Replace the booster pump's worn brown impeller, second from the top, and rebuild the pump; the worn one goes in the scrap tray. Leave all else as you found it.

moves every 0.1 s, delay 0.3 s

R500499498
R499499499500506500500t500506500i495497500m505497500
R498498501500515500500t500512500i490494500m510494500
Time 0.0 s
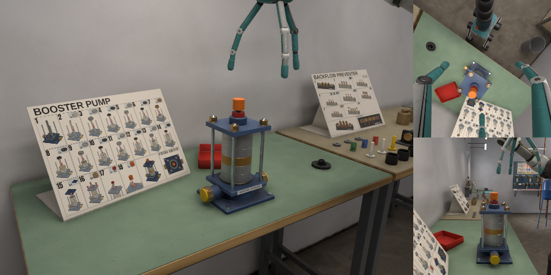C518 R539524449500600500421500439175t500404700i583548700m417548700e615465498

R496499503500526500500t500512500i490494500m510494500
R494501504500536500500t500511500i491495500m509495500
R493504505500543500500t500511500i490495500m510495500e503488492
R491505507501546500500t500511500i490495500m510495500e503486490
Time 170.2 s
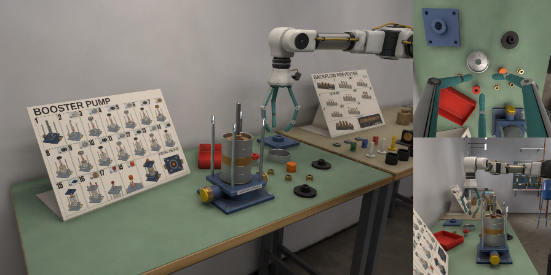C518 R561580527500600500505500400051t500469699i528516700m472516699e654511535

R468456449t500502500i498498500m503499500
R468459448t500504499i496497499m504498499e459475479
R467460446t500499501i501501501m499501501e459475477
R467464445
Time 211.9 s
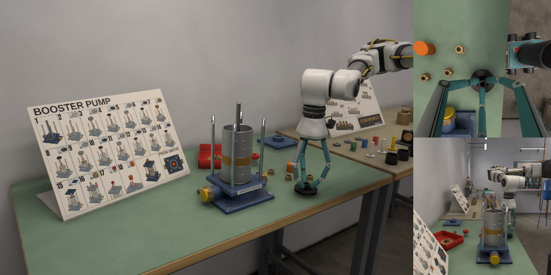C518 R575608472500600500505500400016t500486699i514508699m488507699e643523531

R491436498e495458496
R487433497
R482433496
R477434495
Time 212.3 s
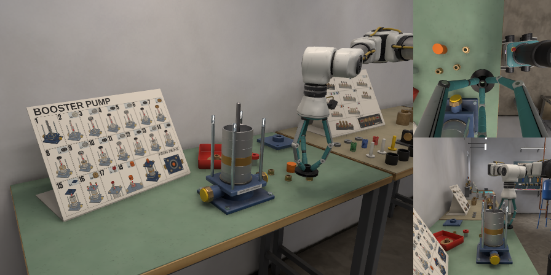C518 R573592472499600500505500400016t500486699i514508699m488507699e642514532

R472436495
R467439494
R462442494e475468480
R457446493
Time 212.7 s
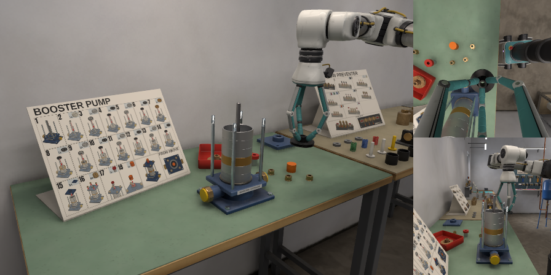C518 R567570471499600500505500400016t500486699i514508699m488507699e639500529

R451451493
R447457492
R444465492
R444472492
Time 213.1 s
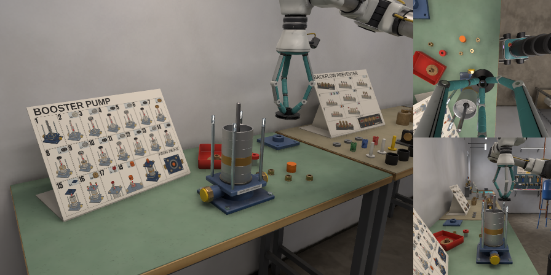C518 R554551470500600500505500400016t500486699i514508699m488507699e630489522

R448482493e465493468
R455491494
R465500495
R475506496
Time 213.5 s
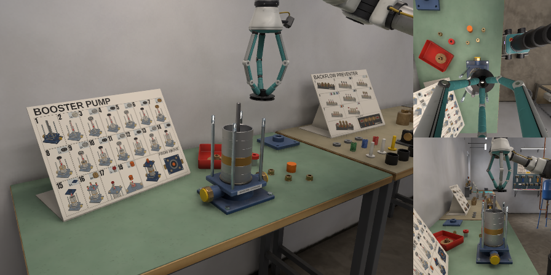C518 R536539467501600500505500400016t500486699i514508699m488507699e616484511

R485506497i488494495m510496496
hold
hold
hold
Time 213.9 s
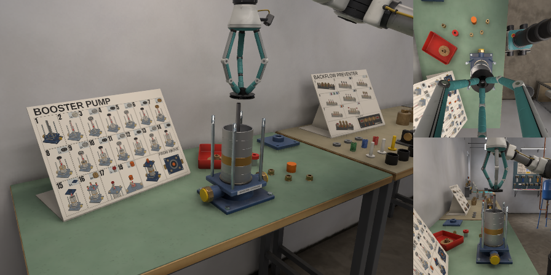C518 R524539466500600500505500400016t500486699i514508699m488507699e607483503

R501500499
hold
R500502499i489494496m510494496
R500505499
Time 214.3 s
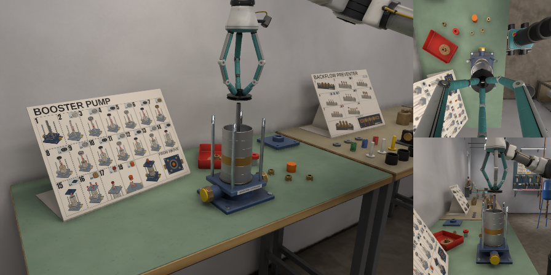C518 R523540466500600500505500400016t500487699i513508699m488508699e606484502

R500508500
R500509500
R500509500
R500509499
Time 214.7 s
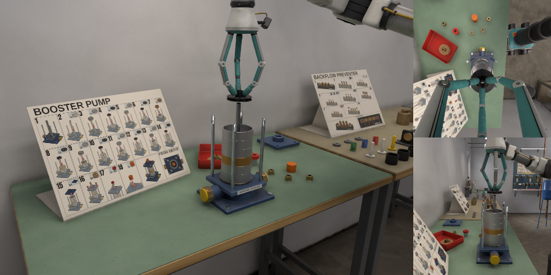C518 R523541466500600500505500400016t500487699i513508699m488507699e606484502

R500512498
R500515498
R501520498
R501525499
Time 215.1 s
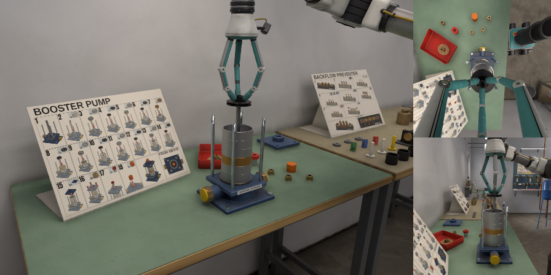C518 R523544467500600500505500400016t500487699i513508699m488507699e606486503

R500529499
R500531499
R500529499
R500525499
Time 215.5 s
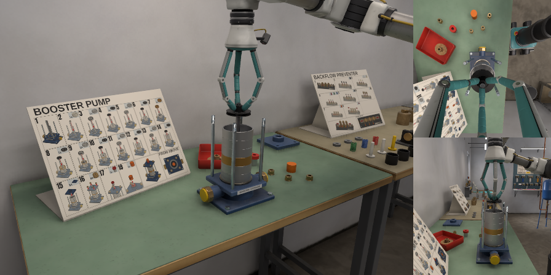C518 R523552467500600500505500400016t500487699i513508699m487507699e606490505

R501520498
R500515498
R500509499
R500504499
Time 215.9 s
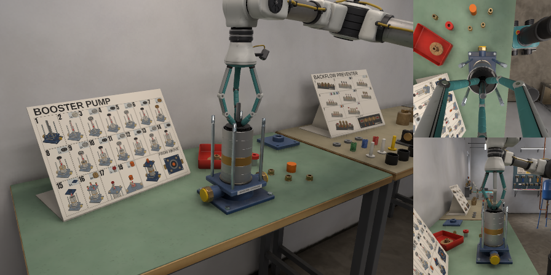C518 R523561467500600500505500400016t500487699i513508699m487507699e605496506

hold
hold
Rt500506498i492495497m508496497
Rt500502499i497498499m503499499
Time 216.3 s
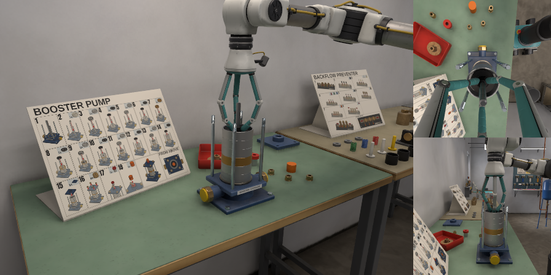C518 R523565467500600500505500400016t500487699i513508699m487507699e605498507

Rt500499500i501500500m499500500
Rt500499500i501501500m499501500
Rt500498500i502501500m498501500
Rt500497500i502501500m498501500
Rt500496500i503502500m497502500
Rt500496500i502501500
hold
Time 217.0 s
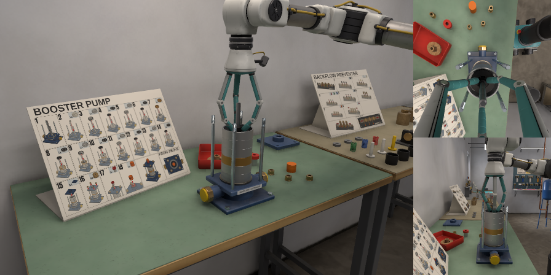C518 R523565467500600500505500400021t500485699i515510699m485508699e605498507

Rt500498500i501500500
R500498498
R500492498m499500500
R500484498t500496500i503501500m496502500
R500472499t500491500i508504500m492505500
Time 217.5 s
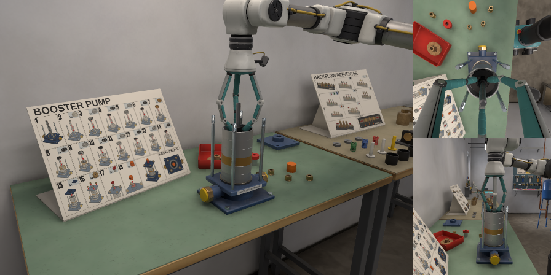C518 R523565467500600500505500400028t500480699i518511699m482510699e605498507

R500463499t500486500i512507500m488507500
R500456498t500489500i510506500m490506500
R500453499i506504500e501477492
R502458501e502477493
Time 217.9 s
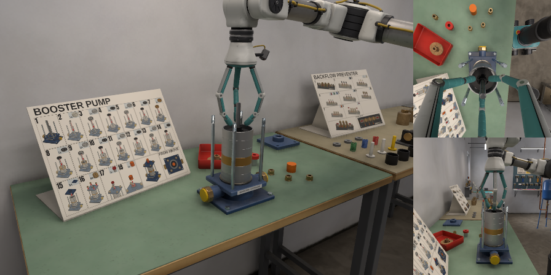C518 R523559467500600500505500400041t500473699i523513699m477513699e605496506

R503465505
R508475514
R512482524
R517489536
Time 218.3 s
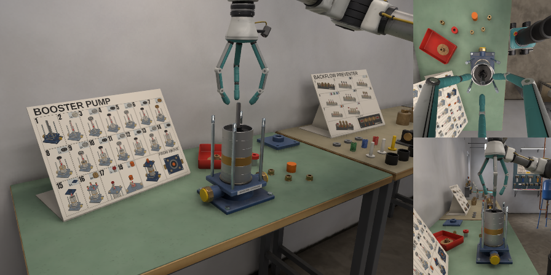C518 R523545467500600500505500400059t500464699i531518699m469518699e606488504

R522495546
R525502554e531507529
R528508558e536509531
R529512560e536513530
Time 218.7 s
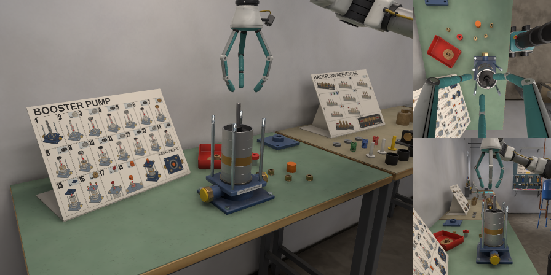C518 R527539476500600500505500400059t500464699i531518699m469518699e610486507

R529515560e536514528
R529518559e537516526
R528519559e536515523
R528522558
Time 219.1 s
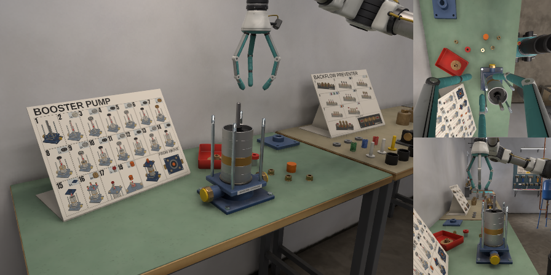C518 R537542496500600500505500400059t500464699i531518699m469518699e622488517

R527523558
R527524558
R527525557
R527527556e527517512
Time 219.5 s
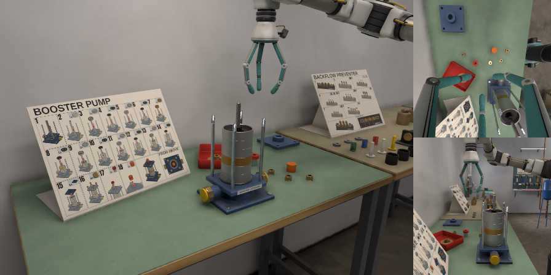C518 R546549517500600500505500400059t500464699i531518699m469518699e635493526

R527529556
R526530555
R526532554
R525534554
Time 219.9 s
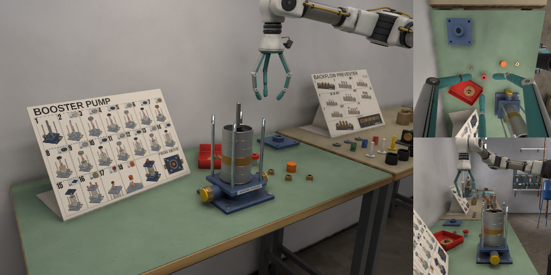C518 R556558537500600499505499400059t500464699i531518699m469518699e645500531

R525535553
R525538551e512518505
R524540549
R522543547
